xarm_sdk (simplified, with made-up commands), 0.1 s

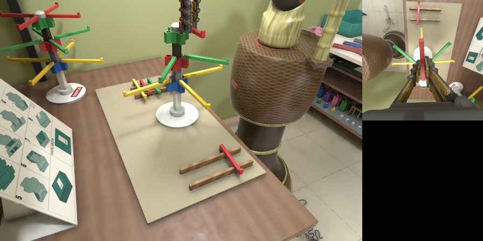R 472 183 405, 1 0 -100, 96 26 0, 11. Base. Camera 685 897 634, -20 -76 -62, -97 25 0
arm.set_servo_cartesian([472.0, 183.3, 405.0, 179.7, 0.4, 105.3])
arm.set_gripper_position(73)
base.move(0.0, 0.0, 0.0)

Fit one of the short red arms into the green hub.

arm.set_servo_cartesian([471.9, 182.9, 392.3, 179.7, 0.4, 105.3])
arm.set_gripper_position(3)
